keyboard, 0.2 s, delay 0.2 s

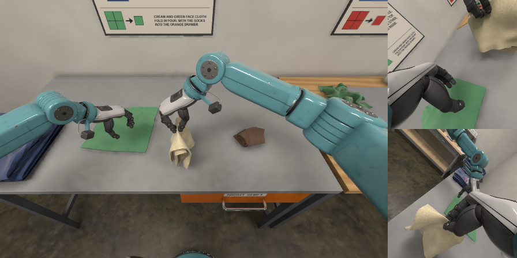R -58 390 346, 0 100 -1, -100 0 0, 3, tips 16 32 124, 22 50 125, 5 51 126. L -258 460 399, 4 100 6, -57 7 -82, 46, tips 15 -16 124, 21 -77 126, 4 -77 126. Base. Head 0 49. Camera 1397, 0 75 66, 100 0 0

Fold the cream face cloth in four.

R> a14 s1 x3
